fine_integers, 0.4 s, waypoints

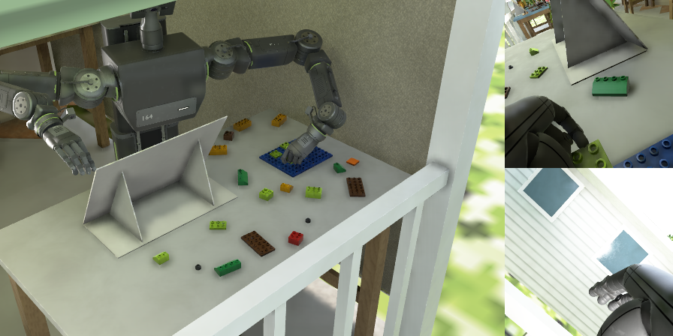R 470 -340 323, 48 13 -87, 84 22 50, 81, tips 13 -10 103, 18 89 104, 3 90 105, -11 90 102, -24 88 86. L 304 335 47, -35 -10 -93, -24 97 -1, 17, tips 15 -19 91, 14 -58 92, 5 -38 53, -8 -36 47, -18 -35 43. Base. Camera 1668 -557 1077, -73 41 -55, 48 87 0
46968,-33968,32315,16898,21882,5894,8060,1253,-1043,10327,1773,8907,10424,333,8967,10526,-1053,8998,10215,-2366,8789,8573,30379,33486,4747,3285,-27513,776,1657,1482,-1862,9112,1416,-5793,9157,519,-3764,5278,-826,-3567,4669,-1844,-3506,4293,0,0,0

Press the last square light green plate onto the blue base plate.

47030,-33962,32292,16912,21885,5872,8060,1252,-1034,10329,1776,8898,10428,330,8961,10529,-1056,8989,10218,-2368,8783,8577,28835,36820,2182,3531,-27409,752,172,1382,-2662,8812,1516,-4893,8857,519,-3766,5269,-832,-3579,4642,-1816,-3513,4306,-13,1,-1
